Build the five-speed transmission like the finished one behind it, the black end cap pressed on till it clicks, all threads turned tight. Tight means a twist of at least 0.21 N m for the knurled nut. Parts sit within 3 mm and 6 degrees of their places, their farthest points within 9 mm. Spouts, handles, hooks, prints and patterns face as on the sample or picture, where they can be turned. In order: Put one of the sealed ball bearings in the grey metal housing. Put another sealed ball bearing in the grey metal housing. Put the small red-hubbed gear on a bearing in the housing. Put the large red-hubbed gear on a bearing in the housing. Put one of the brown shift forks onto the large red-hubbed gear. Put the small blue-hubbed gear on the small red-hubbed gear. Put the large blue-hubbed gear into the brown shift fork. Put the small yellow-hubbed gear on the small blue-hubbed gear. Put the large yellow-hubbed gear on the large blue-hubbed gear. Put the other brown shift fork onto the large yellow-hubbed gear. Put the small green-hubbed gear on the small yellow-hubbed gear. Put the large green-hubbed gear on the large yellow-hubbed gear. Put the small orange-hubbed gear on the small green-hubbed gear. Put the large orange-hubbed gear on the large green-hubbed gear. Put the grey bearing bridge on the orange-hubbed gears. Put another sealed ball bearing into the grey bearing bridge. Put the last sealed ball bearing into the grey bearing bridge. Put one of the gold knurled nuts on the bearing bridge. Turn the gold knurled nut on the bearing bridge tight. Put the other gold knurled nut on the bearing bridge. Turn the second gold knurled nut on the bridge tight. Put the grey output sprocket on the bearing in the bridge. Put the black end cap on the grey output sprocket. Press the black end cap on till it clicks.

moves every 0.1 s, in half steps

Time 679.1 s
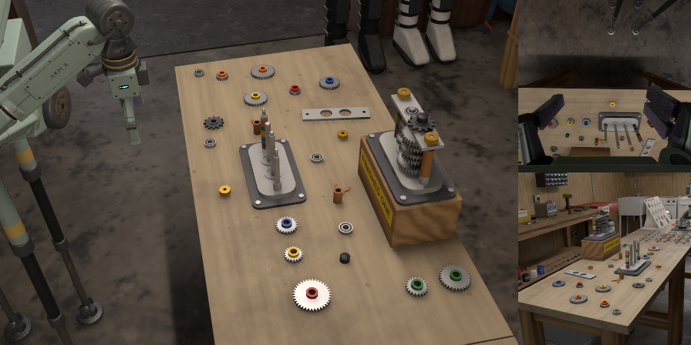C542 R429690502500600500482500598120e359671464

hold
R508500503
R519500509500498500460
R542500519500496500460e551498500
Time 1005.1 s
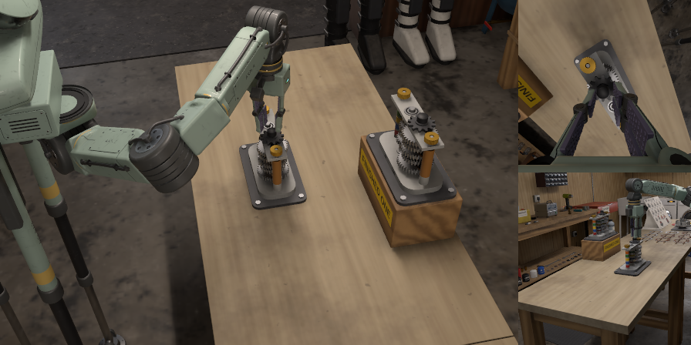C542 R499714530500600500406500534024e452673455

hold
hold
hold
R500502500
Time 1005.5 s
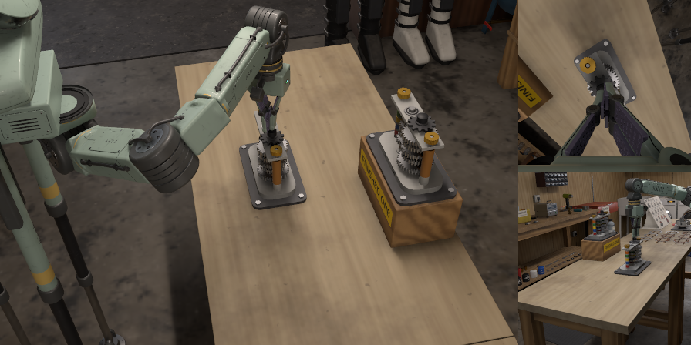C542 R499714530500600500406500534000e452673455

R500508500
R500514500e498498498
R500518500
R500524500
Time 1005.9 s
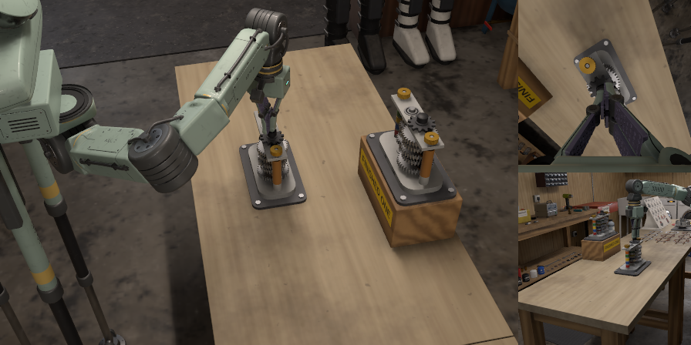C542 R499715530501600500406500534000e452673455

R500532500
R500536500
hold
hold
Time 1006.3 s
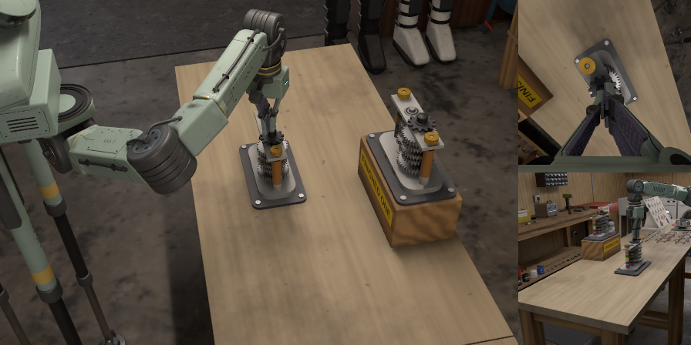C542 R498715530502600500406502534000e452673454

R502516500
R502498500
R500494500
R500494500500500500530
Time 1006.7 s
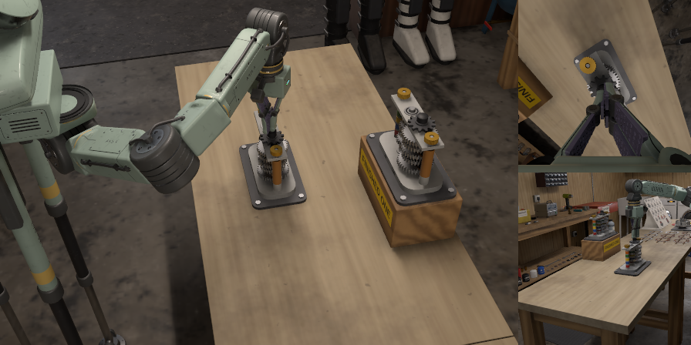C542 R499715530500600500406500534000e452673455

hold
hold
hold
hold
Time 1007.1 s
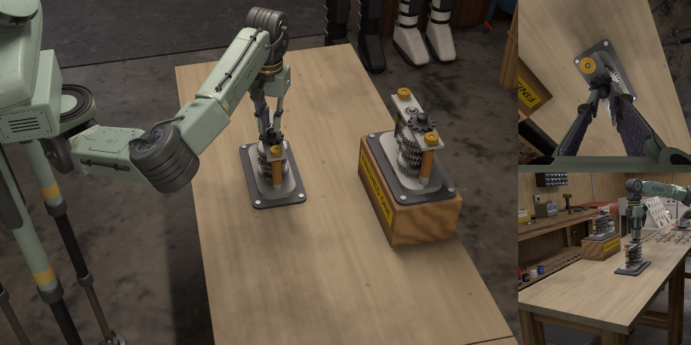C542 R499714530500600500406500534022e452673455

hold
R500502500
R502512498
R504520499e498504498
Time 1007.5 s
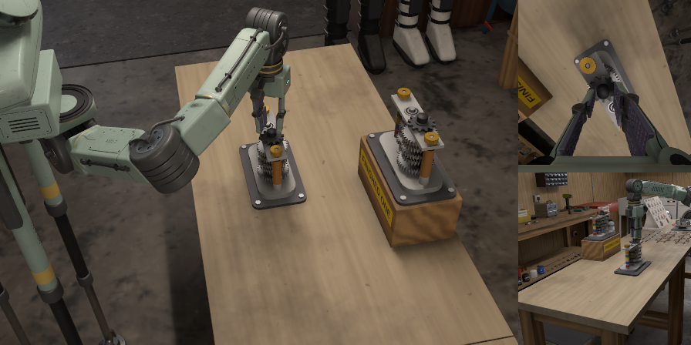C542 R499715530500600500406500534030e453674455

R504518499
hold
hold
R500500500500500500480
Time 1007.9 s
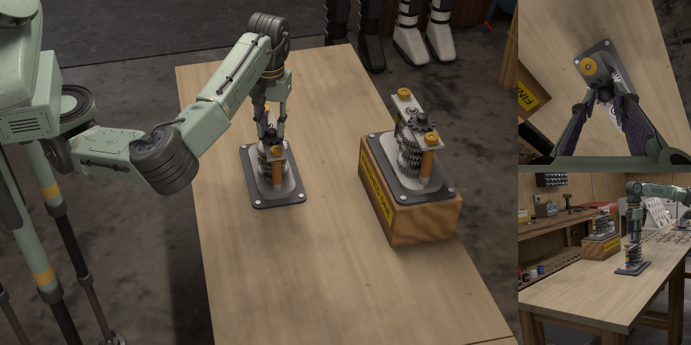C542 R499717530500600500406500535030e452674454

hold
hold
hold
hold
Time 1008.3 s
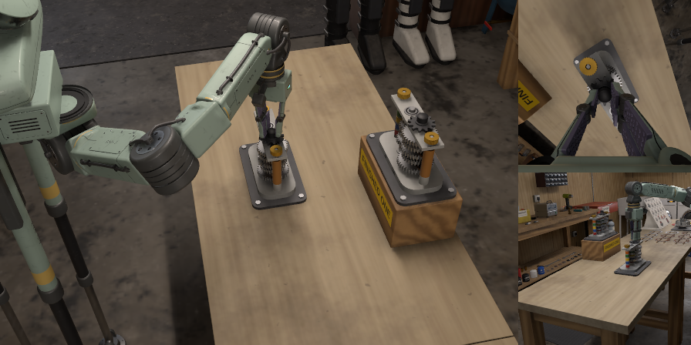C542 R499717530500600500406500535020e452674454

hold
hold
R500498500
hold
R500496500
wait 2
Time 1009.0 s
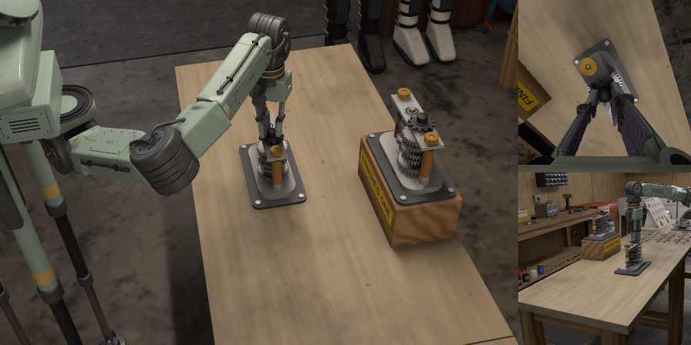C542 R499717530500600500406500535020e452674454

R500496500500500500510
hold
hold
hold
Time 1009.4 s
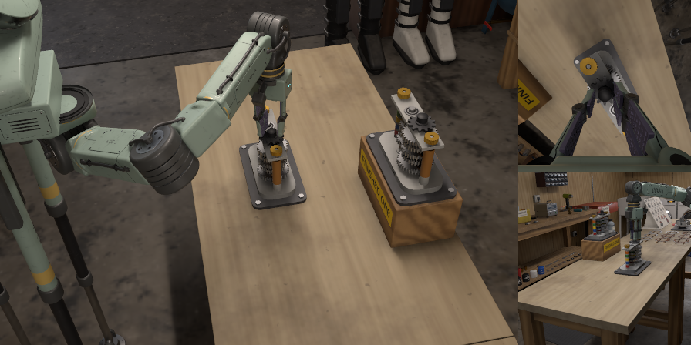C542 R499717530500600500406500535030e452674455

R500496500
R500486500
R496466499
R490444498
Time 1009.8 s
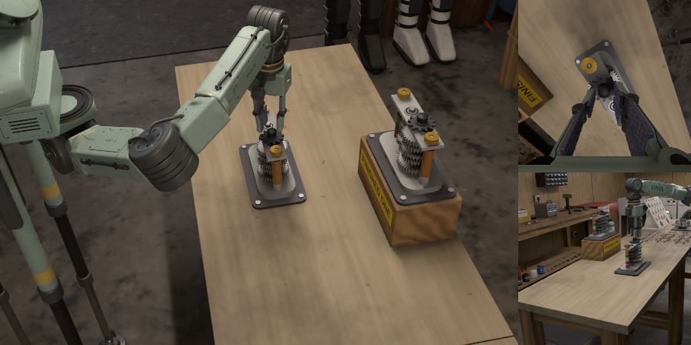C542 R499712530500600500406500535030e452672455

R475430494e480466501
R451428490e467462491
R433438487500500500530e460468481
R425456486e459480475
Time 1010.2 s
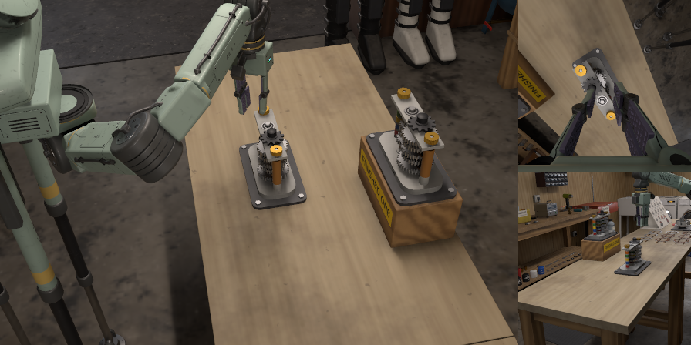C542 R488698527501600500406500535032e446665454

R437478488e467490478
R455490491
R474498496
hold
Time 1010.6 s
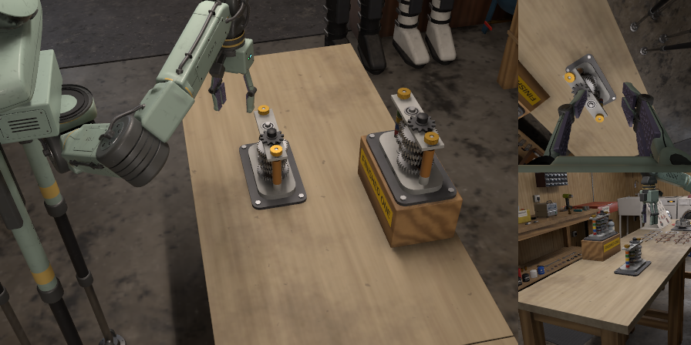C542 R480696526500600500406500534060e441664450

hold
hold
hold
hold
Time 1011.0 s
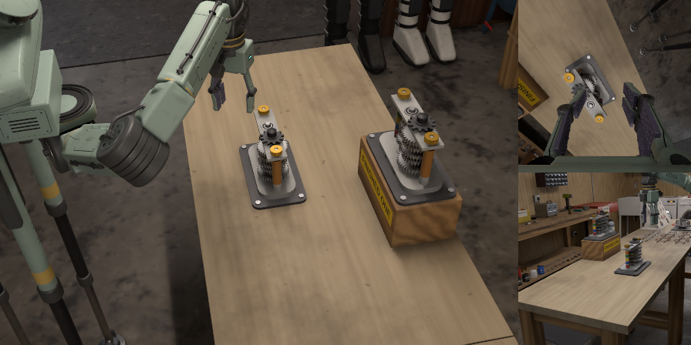C542 R480696526500600500406500535060e441664450

hold
hold
hold
hold
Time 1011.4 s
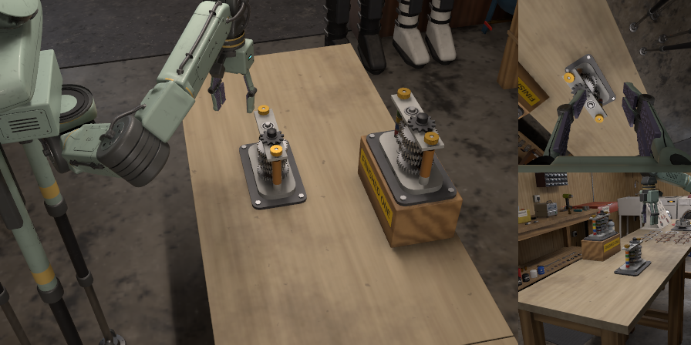C542 R480696526500600500406500535060e441664450

done
